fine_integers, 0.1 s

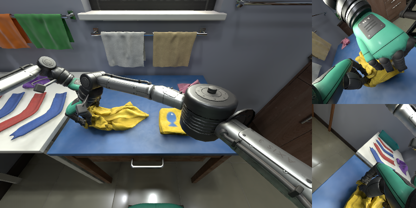R 456 295 825, -1 1 -100, -11 99 1, 0, tips 14 36 125, 21 50 125, 4 51 126, -12 47 122, -27 49 110. L 571 306 822, 0 0 -100, -12 99 0, 0, tips 17 -47 124, 23 -61 126, 2 -49 125, -12 -48 122, -28 -50 109. Base. Head 0 33. Camera 183 0 1217, 70 0 -71, 0 -100 0
45636,29474,82475,1666,-31283,-104,0,1428,3598,12494,2133,4979,12549,430,5138,12591,-1248,4658,12190,-2727,4868,10959,57059,30649,82228,1908,-31309,-3,0,1687,-4690,12368,2274,-6123,12614,182,-4890,12496,-1247,-4826,12182,-2771,-5001,10886,0,0,0,-14,5769

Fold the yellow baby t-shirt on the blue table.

45767,28886,84330,1513,-31319,-83,0,2031,7561,10406,1817,2808,11484,492,4020,11992,-1247,4728,12187,-2718,4864,10959,57179,29764,84079,1733,-31290,-16,0,2024,-8008,10327,2011,-3880,11723,454,-3979,11978,-1242,-4871,12185,-2761,-5051,10887,0,4,0,-16,5769
